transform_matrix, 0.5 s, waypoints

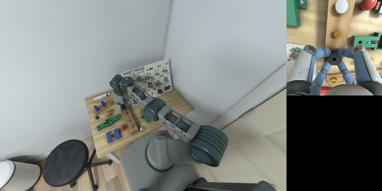R 491 50 64, -1 1 -100, 63 78 0, 32, tips 0 -26 157, 26 0 157, 0 25 157, -25 0 157. Base. Head -28 52. Camera 7 128 791, 54 -29 -79, -47 -88 0
matrix: -0.780 0.626 -0.012 0.491 0.625 0.780 0.008 0.050 0.014 -0.001 -1.000 0.064; gripper: 0.032; thumb: 0.000 -0.026 0.157; index: 0.026 0.000 0.157; middle: 0.000 0.025 0.157; ring: -0.025 0.000 0.157
base: 0.000 0.000 0.000
head: -0.488 0.906

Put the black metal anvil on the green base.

matrix: -0.784 0.620 -0.002 0.490 0.620 0.784 0.002 0.049 0.003 0.001 -1.000 0.131; gripper: 0.017; thumb: 0.000 -0.012 0.151; index: 0.005 0.000 0.147; middle: 0.000 0.006 0.147; ring: -0.006 0.000 0.147
head: -0.486 0.907
